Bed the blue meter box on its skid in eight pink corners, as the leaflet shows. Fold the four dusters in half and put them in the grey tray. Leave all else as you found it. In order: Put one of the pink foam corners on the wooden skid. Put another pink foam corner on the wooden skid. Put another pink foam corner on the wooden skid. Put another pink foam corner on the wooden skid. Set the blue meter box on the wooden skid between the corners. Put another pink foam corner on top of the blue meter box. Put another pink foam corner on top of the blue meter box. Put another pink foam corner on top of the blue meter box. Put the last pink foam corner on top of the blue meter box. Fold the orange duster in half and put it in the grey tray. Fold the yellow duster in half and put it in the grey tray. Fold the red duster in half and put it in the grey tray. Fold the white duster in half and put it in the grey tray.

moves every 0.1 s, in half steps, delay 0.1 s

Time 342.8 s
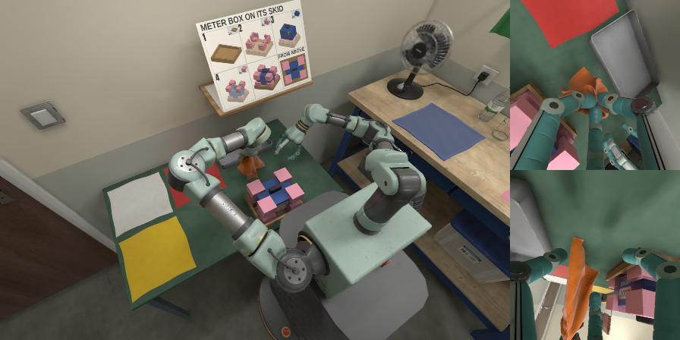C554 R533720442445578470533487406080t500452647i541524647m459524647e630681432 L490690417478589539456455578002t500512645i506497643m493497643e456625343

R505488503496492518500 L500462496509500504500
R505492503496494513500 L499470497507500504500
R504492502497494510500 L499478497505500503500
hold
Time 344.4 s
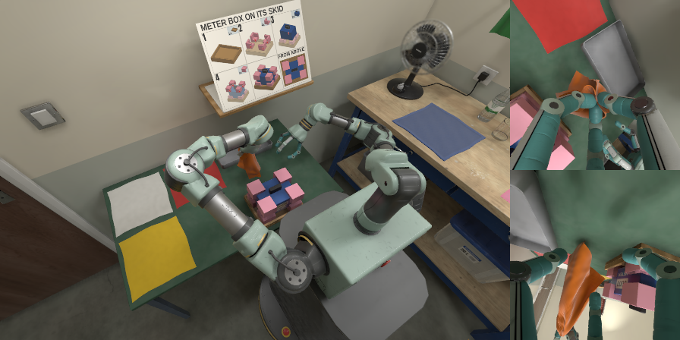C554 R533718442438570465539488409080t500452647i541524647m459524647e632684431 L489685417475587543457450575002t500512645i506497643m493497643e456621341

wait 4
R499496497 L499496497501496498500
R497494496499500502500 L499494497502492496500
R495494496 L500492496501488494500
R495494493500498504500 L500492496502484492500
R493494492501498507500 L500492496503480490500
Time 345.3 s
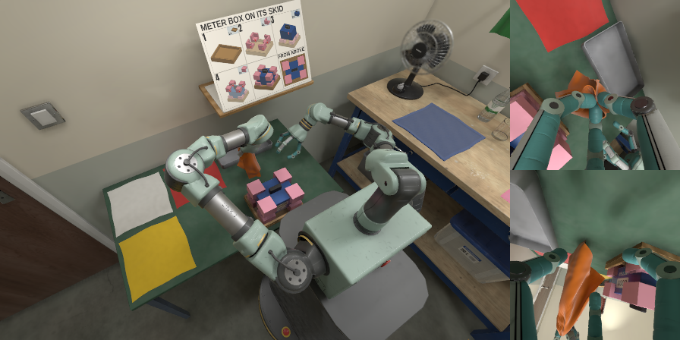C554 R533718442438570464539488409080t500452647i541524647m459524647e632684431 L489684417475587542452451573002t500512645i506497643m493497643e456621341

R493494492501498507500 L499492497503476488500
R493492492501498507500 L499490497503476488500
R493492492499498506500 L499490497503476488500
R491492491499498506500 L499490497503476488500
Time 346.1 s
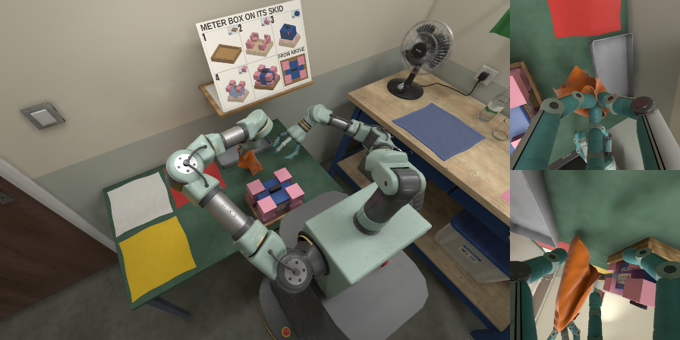C554 R530716440433564462542491410080t500452647i541524647m459524647e632687430 L489681416476589538426458552002t500512645i506497643m493497643e456622341

R491494491499498506500 L499490497503476488500
R493494492499498506500 L499490497503474488500
R493494492498498508500 L498490495504474487500
R492492494501498507500 L498488495504476487500
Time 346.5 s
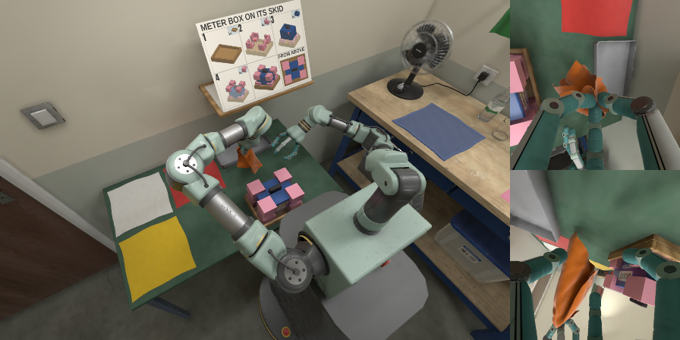C554 R529715439431561461544493411080t500452647i541524647m459524647e632688430 L489680416477590536416463539001t500512645i506497643m493496643e456623342

R490492493501498507500 L497488496503476488500
R491492491501496507500 L499490497503476488500
R493492492499496506500 L499490497503476488500
R493494492499498506500 L500490496503476488500
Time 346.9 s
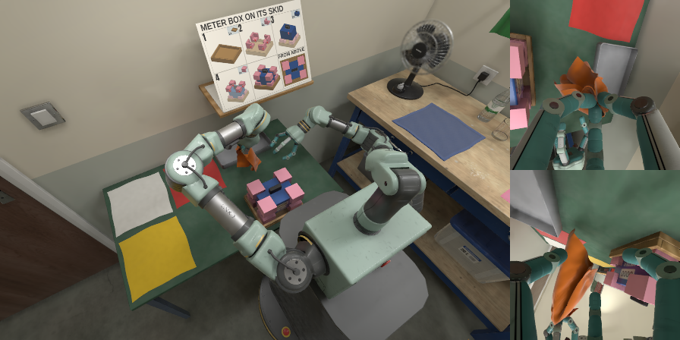C554 R527714438429558460546495411080t500452647i541524647m459524647e631690429 L488679416479591535408469525001t500512645i506497643m493496643e456624342

R493492492499498506500 L500490496502476487500e500500500
R493494492499498506500 L500492496501478489500
R495492493499498506500 L499492497503482490500
L499492497503486495500
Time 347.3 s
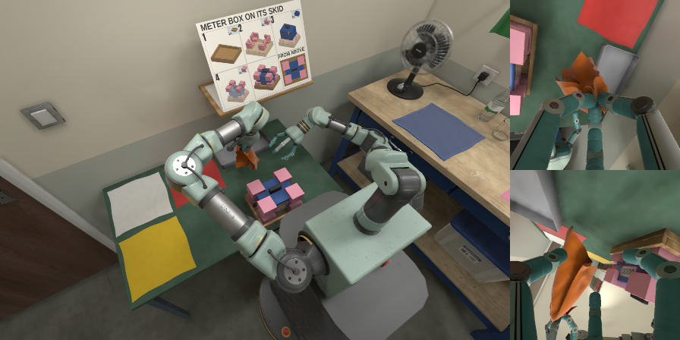C554 R526713437427555458548496412080t500452647i541524647m459524647e630691429 L488677416480592533404476511001t500512645i506497643m494496643e456623341

R497496496501500503500 L499494497503490495500
hold
hold
L500498496
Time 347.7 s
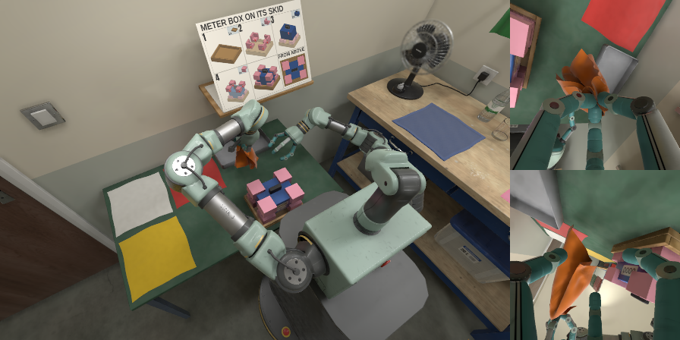C554 R525713437427554458548497412080t500452647i541524647m459524647e630692429 L488677416481593533403478505001t500512645i506497643m494496643e455624341

hold
hold
hold
hold
hold
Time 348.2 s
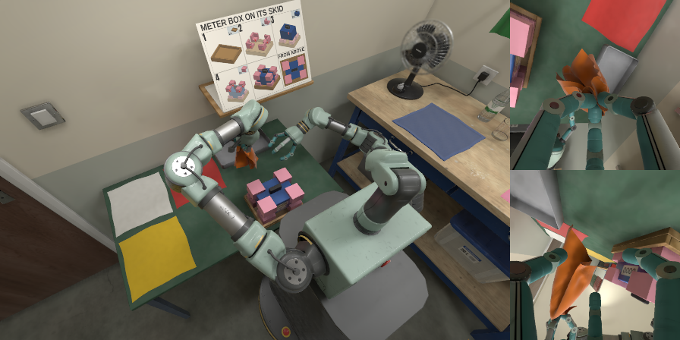C554 R525713437427554458548497412080t500452647i541524647m459524647e630692429 L488677415481593533403478506001t500512645i506497643m494496643e455624341

hold
hold
hold
hold
hold
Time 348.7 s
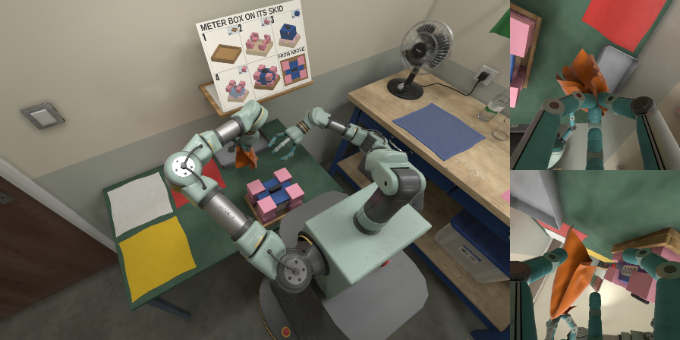C554 R525713437427554458548497412080t500452647i541524647m459524647e630692429 L488677415481593533403478506001t500512645i506497643m494496643e455624341

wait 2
L499496497501496498500
L499496497502492496500
L500496496503486495500
L502496496503482495500
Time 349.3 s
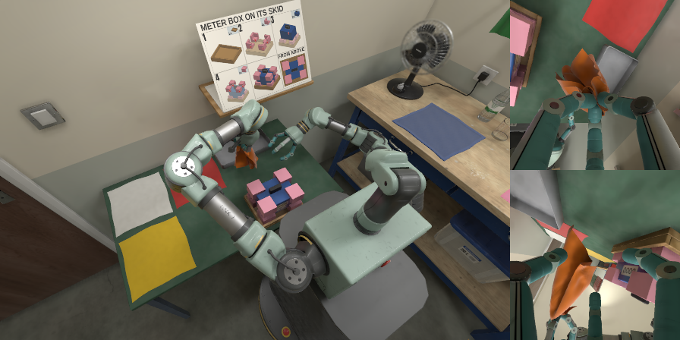C554 R525713437427554458548497412080t500452647i541524647m459524647e630692429 L488677415482593533402480503001t500512645i506497643m494496643e455624341

L502496496504478493500
L501496498506476492500
L500496496506474492500
L500496496504474491500
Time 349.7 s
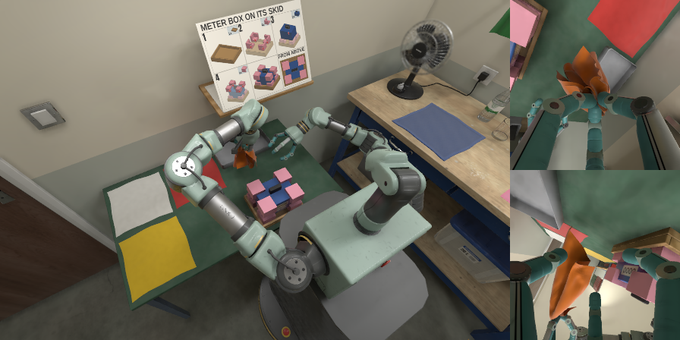C554 R525713437427554458548497412080t500452647i541524647m459524647e630692429 L488676415481593533402484489001t500512645i506497643m494496643e455625341

L500496496504474491500
L502496496505474489500
L502496496507474490500
L500496496506474492500
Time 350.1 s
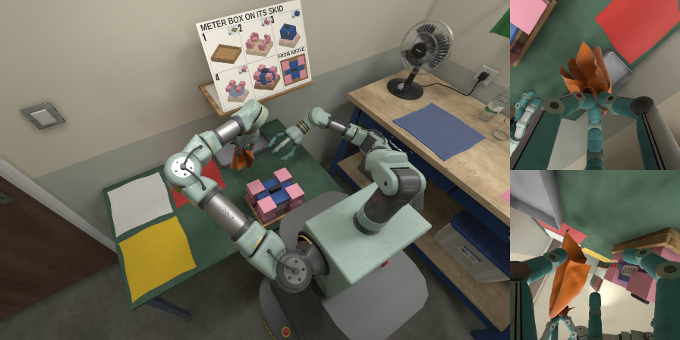C554 R525713437427554458548497412080t500452647i541524647m459524647e630692429 L489676415482593532404491472001t500512645i506497643m494496643e455626342

L500496496506474492500
L500496496504474491500
L502496496504474491500
L502496496504474491500
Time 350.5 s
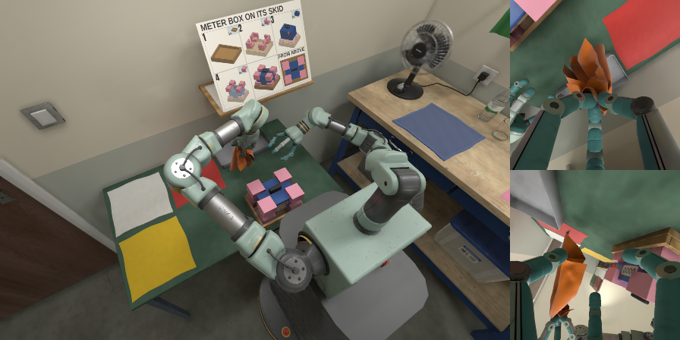C554 R525713437427554458548497412080t500452647i541524647m459524647e630692429 L489676415481593532410497457001t500512645i506497643m494496643e454626342

L502496496504474491500
L500496496507474490500
L500494496507474490500
L500494496506474492500
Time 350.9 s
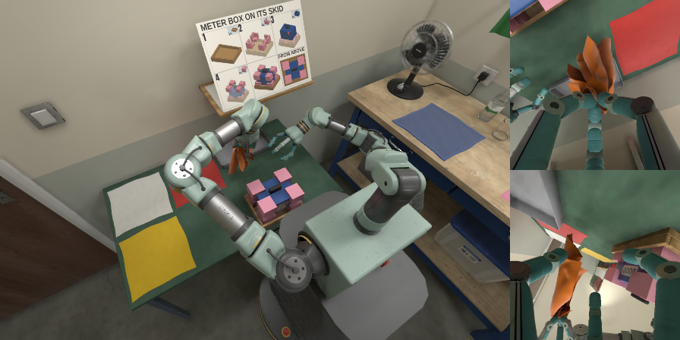C554 R525713437427554458548497412080t500452647i541524647m459524647e630692429 L489676415481593532418504442001t500512645i506497643m494496643e454628342

L502496496504474491500
L502496496504474491500
L502496496504474491500
L500496496504474491500
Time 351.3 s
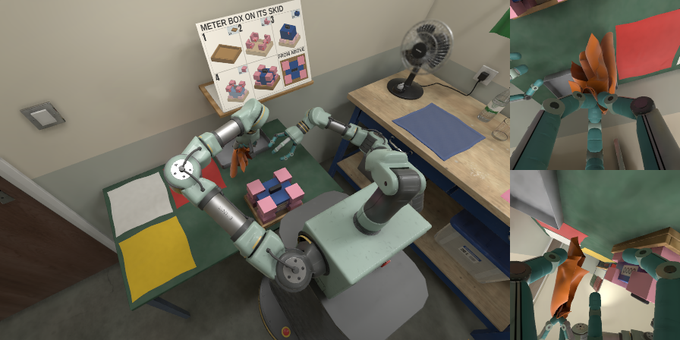C554 R525713437427554458548497412080t500452647i541524647m459524647e630692429 L489675415481593532429510430001t500512645i506497643m494496643e454628343

L500496496504474491500
L500496496507474490500
L500496496507472490500
L500496496506474492500
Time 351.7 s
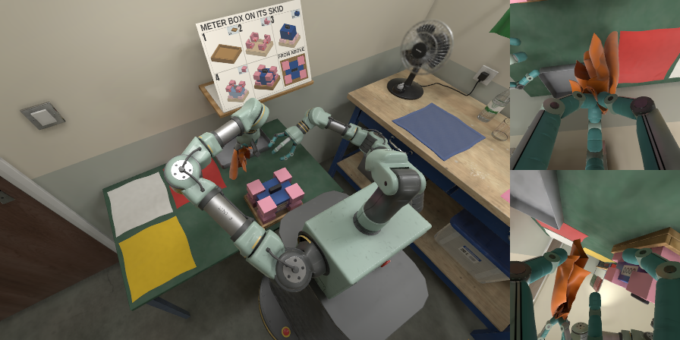C554 R525713437427554458548497412080t500452647i541524647m459524647e630692429 L489675414481593532442516420001t500511645i505497643m494496643e454630343

L502494496504474491500
L502494496504476491500
L502496496504476491500
L500498496504480493500
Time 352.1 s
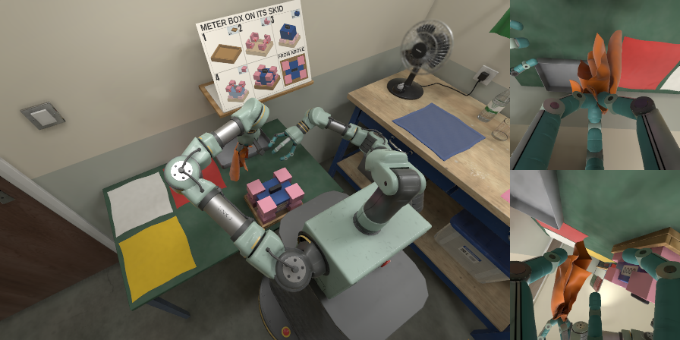C554 R525713437427554458548497412080t500452647i541524647m459524647e630692429 L489674414481593532457522412001t500511645i505497643m494496643e454631343

L499498497504486495500
L501496498504490497500
hold
hold
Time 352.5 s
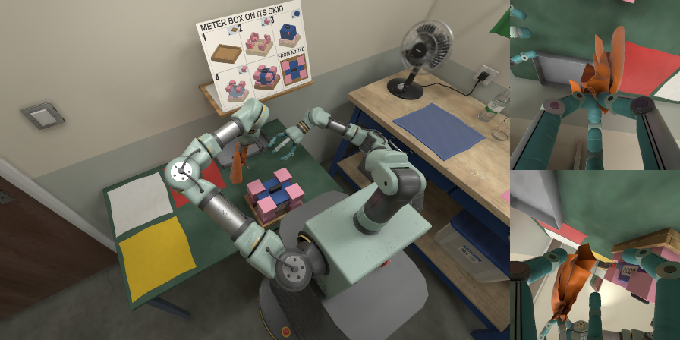C554 R525713437427554458548497412080t500452647i541524647m459524647e630692429 L489675414481593532466525409001t500511645i505497643m494496643e454631344

hold
hold
hold
hold
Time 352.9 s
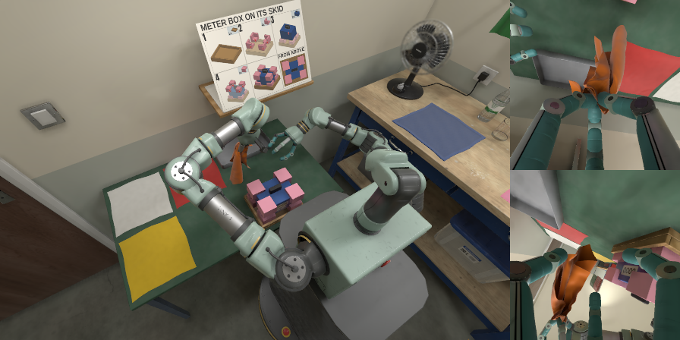C554 R525713437427554458548497412080t500452647i541524647m459524647e630692429 L489674414481593532466525409001t500511645i505497643m494496643e454631344

hold
hold
hold
hold
hold
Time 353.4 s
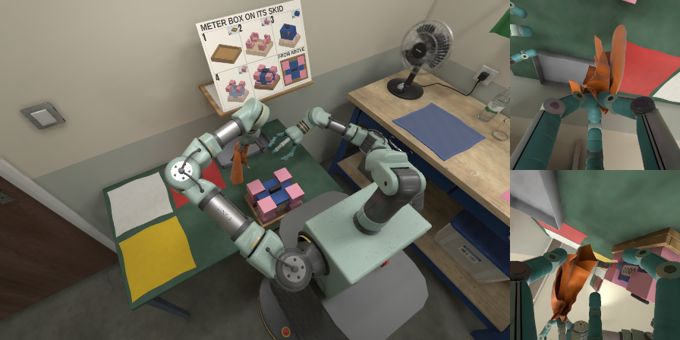C554 R525713437427554458548497412080t500452647i541524647m459524647e630692429 L489674414481593532466525409001t500511645i505497643m494496643e454631344

hold
hold
R489496495502498505500t500507500i494497500m506497500
R477494493505498509500t500512500i490494500m510494500
R461494492509496513500t500512500i490494500m510494500
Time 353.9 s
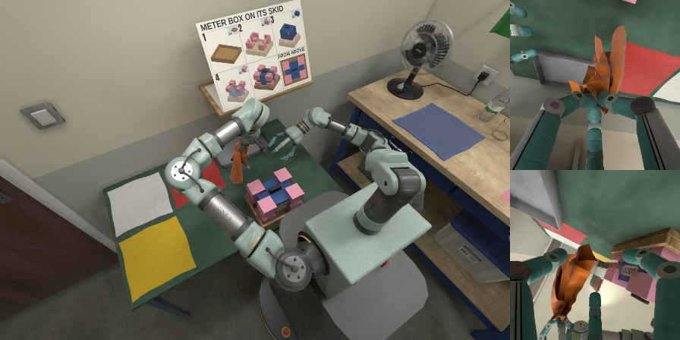C554 R524713437426553458548498412074t500455647i539523647m461523647e629693428 L489674414481593532466525409001t500511645i505497643m494496643e454631344

R450492493514496518500t500503499i497498499m503498499
R444492492514496520500t500511497i485492496m515491496e455520496
R439492493515496523500t500502499i497498499m503498499e452522494
R439492493515496523500t500512498i486492496m514492496
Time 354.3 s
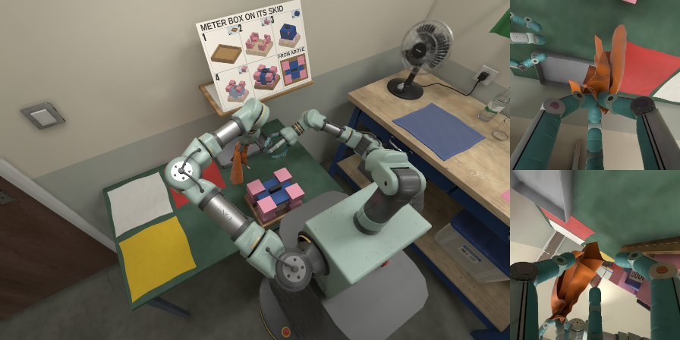C554 R515712436422547460550510414047t500467645i527516645m473515645e622696428 L489674414481593532466525409001t500511645i505497643m494496643e454631344

R439492493515494523500t500499502i503501502m497502502
R439492493516494521500t500504500i494496499m506496499
R441492493514496520500t500495502i506504503m494504503
R446494492513496520500
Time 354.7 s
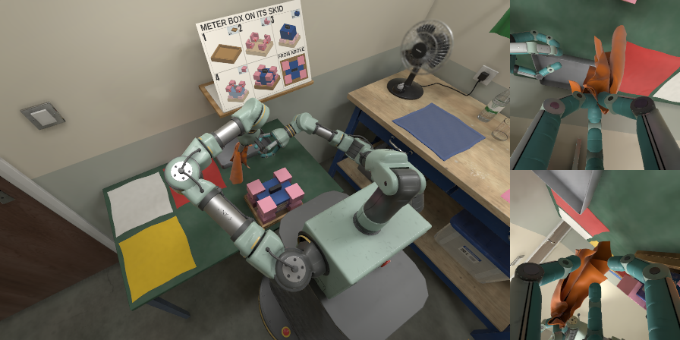C554 R504711435417540461551525418039t500471646i523513645m477513645e613700426 L489674414481593532466525409001t500511645i505497643m494496643e454631344

R454494493512496517500
R467494495509498513500m497501500
R475494497506500510500i501500500
R488496497504500506500
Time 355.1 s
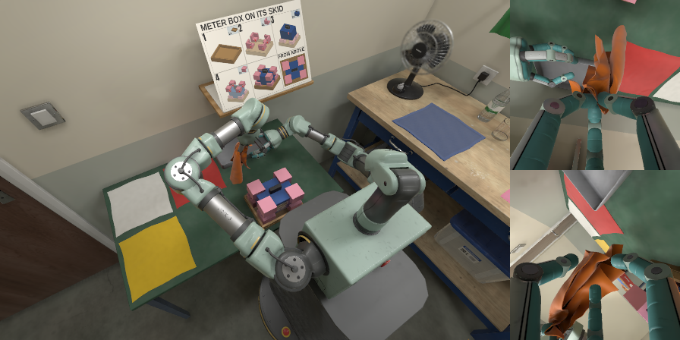C554 R496710434414534462550535421049t500467647i528517647m472516647e607703423 L489674414481593532466525409001t500511645i505497643m494496643e454631344

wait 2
R501496498
hold
Rt500505500i496498500m504498500
R497496496496502498500t500505499i495497499m505498499
